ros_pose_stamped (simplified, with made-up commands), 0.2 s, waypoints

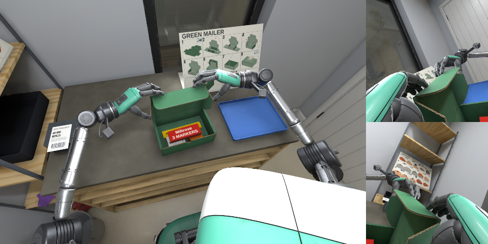R 570 -97 197, 3 74 -67, 34 62 70, 86, tips 16 -4 124, 21 98 125, 4 95 126, -12 99 122, -27 96 107. L 558 100 197, 12 -73 -67, -42 58 -70, 87, tips 16 5 125, 22 -98 125, 4 -96 126, -12 -99 122, -28 -98 106. Base. Camera 154 98 679, 53 -14 -84, -25 -97 1
right_pose: {position: {x: 0.5703, y: -0.0968, z: 0.1973}, orientation: {x: -0.166, y: -0.898, z: -0.403, w: 0.058}}
right_gripper: {position: 0.0858}
right_thumb: {thumb_x: 0.0159, thumb_y: -0.0044, thumb_z: 0.1245}
right_index: {index_x: 0.0210, index_y: 0.0981, index_z: 0.1254}
right_middle: {middle_x: 0.0037, middle_y: 0.0947, middle_z: 0.1260}
right_ring: {ring_x: -0.0125, ring_y: 0.0990, ring_z: 0.1219}
right_little: {little_x: -0.0273, little_y: 0.0956, little_z: 0.1067}
left_pose: {position: {x: 0.5578, y: 0.1000, z: 0.1975}, orientation: {x: 0.222, y: -0.887, z: 0.403, w: 0.033}}
left_gripper: {position: 0.0873}
left_thumb: {thumb_x: 0.0161, thumb_y: 0.0053, thumb_z: 0.1245}
left_index: {index_x: 0.0218, index_y: -0.0983, index_z: 0.1254}
left_middle: {middle_x: 0.0041, middle_y: -0.0957, middle_z: 0.1261}
left_ring: {ring_x: -0.0124, ring_y: -0.0988, ring_z: 0.1217}
left_little: {little_x: -0.0278, little_y: -0.0975, little_z: 0.1059}
base: {forward: 0.0000, left: 0.0000, turn_left: 0.000}

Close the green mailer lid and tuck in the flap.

right_pose: {position: {x: 0.5611, y: -0.0870, z: 0.1875}, orientation: {x: -0.166, y: -0.872, z: -0.457, w: 0.055}}
right_gripper: {position: 0.0855}
right_thumb: {thumb_x: 0.0182, thumb_y: -0.0039, thumb_z: 0.1248}
right_index: {index_x: 0.0204, index_y: 0.0958, index_z: 0.1259}
right_middle: {middle_x: 0.0037, middle_y: 0.0969, middle_z: 0.1250}
right_ring: {ring_x: -0.0125, ring_y: 0.0992, ring_z: 0.1219}
right_little: {little_x: -0.0280, little_y: 0.0987, little_z: 0.1050}
left_pose: {position: {x: 0.5493, y: 0.0896, z: 0.1897}, orientation: {x: 0.216, y: -0.860, z: 0.461, w: 0.029}}
left_gripper: {position: 0.0856}
left_thumb: {thumb_x: 0.0182, thumb_y: 0.0028, thumb_z: 0.1244}
left_index: {index_x: 0.0210, index_y: -0.0977, index_z: 0.1256}
left_middle: {middle_x: 0.0038, middle_y: -0.0969, middle_z: 0.1251}
left_ring: {ring_x: -0.0124, ring_y: -0.0992, ring_z: 0.1217}
left_little: {little_x: -0.0282, little_y: -0.0988, little_z: 0.1053}
base: {forward: 0.0000, left: 0.0001, turn_left: 0.000}
